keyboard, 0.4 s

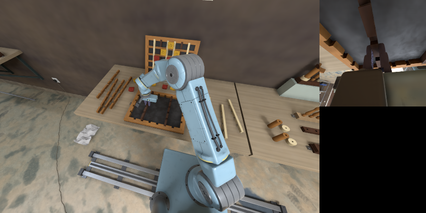R -94 610 468, -1 100 -4, 97 0 -24, 13. Base. Camera 656, 0 81 59, 100 0 0

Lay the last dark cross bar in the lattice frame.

> a1 f16 s2 i2 l1 x13
